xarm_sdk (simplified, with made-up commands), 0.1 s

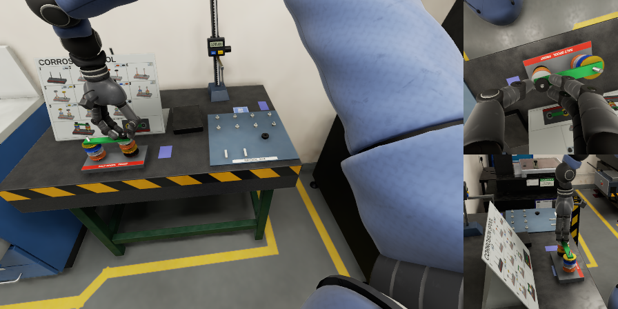R 752 87 126, 0 0 -100, 56 83 0, 28, tips 0 -26 177, 15 24 178, -15 24 178. Base. Camera 133 -34 531, 67 -27 -69, -38 -93 0
arm.set_servo_cartesian([751.8, 87.0, 125.8, -179.9, -0.1, 146.0])
arm.set_gripper_position(154)
arm.move_thumb(0.0, -25.9, 176.6)
arm.move_index(15.2, 24.3, 177.7)
arm.move_middle(-15.2, 24.2, 177.8)
base.move(0.0, 0.0, 0.0)

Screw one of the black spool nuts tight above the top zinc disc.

arm.set_servo_cartesian([752.9, 86.0, 126.2, -180.0, -0.1, 169.2])
arm.set_gripper_position(159)
arm.move_thumb(0.0, -25.6, 176.6)
arm.move_index(15.2, 23.6, 177.7)
arm.move_middle(-15.2, 25.2, 177.8)
